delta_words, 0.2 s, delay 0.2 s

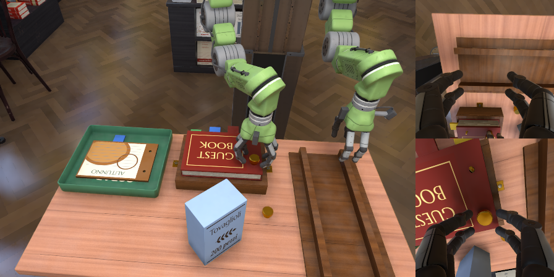R 136 666 608, 0 100 0, 95 0 -30, 41, tips 18 -28 146, 18 28 146, -18 28 146, -18 -28 146. L 394 626 618, -1 100 1, -8 0 -100, 79, tips 18 48 146, 18 -48 146, -18 -48 147, -18 48 146. Base. Camera 1609, 0 69 72, 100 0 0

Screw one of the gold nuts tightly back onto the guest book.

R right 6 away 2 ccw 53 close 1t500500500i500500500m500500500r500501499 L right 0 open 1t500500500i500500500m500500500r500500500 B500500500
